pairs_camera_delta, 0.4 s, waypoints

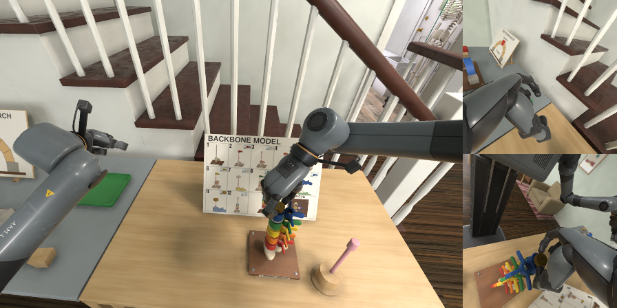R 116 135 498, -1 77 64, -86 31 -39, 15, tips 14 26 107, 26 69 108, 6 45 64, -13 42 57. L -326 -32 573, 43 9 90, 88 21 -43, 26, tips 17 -17 108, 27 -76 110, 6 -44 75, -13 -41 66. Base. Head 3 39. Camera 1421, 0 -77 -63

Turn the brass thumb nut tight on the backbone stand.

R: position x=-1 y=+1 z=-1 rotation rx=+0.0 ry=-13.1 rz=-11.1 grip=+1 thumb thumb_x=+0 thumb_y=-1 thumb_z=-1 index index_x=+0 index_y=+0 index_z=+0 middle middle_x=+0 middle_y=-1 middle_z=+3 ring ring_x=+0 ring_y=-1 ring_z=+4 | L: position x=+0 y=+0 z=-1 grip=+1 thumb thumb_x=+0 thumb_y=+0 thumb_z=+0 index index_x=+0 index_y=+0 index_z=+0 middle middle_x=+0 middle_y=+0 middle_z=+0 ring ring_x=+0 ring_y=+0 ring_z=+0 | base forward=+0 left=+0 turn_left=+0.0
